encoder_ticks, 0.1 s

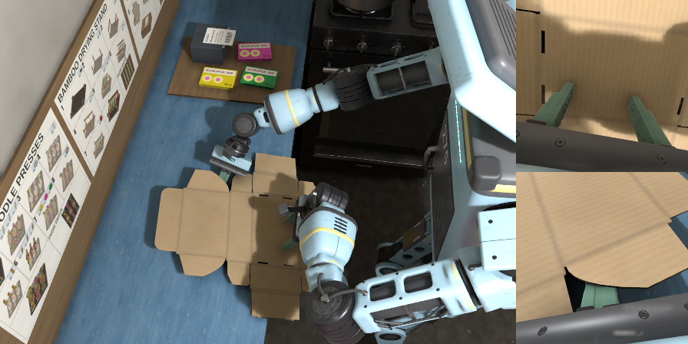R joints 61 10 -60 30 105 -46 -103, 622 -73 820, 31 69 -65, 94 -12 33, 0. L joints 68 18 -100 100 32 -79 96, 405 31 827, 43 1 -90, 2 -100 0, 72. Torso joints 519. Base. Camera 372 657 2048, 10 -55 -83, -99 -16 -1
2739,2157,1367,2393,3243,1530,875,0,2816,2249,906,3191,2414,1149,3137,72,519,0,0,2048

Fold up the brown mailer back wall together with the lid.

2740,2156,1368,2390,3244,1529,872,0,2831,2240,876,3179,2313,1150,3178,72,519,0,0,2048
